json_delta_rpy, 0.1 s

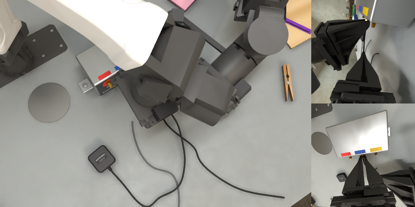R 231 -140 49, -22 -8 -97, 1 100 -8, 8. L 296 -104 46, 16 -95 -27, 2 27 -96, 0. Camera 459 -215 647, -26 14 -96, 54 84 -2

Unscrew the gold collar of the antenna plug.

{"right": {"position": {"x": 0.0, "y": -0.8, "z": -0.1}, "rotation": {"roll": 6.3, "pitch": 0.0, "yaw": -0.2}, "grip": 0.00}}
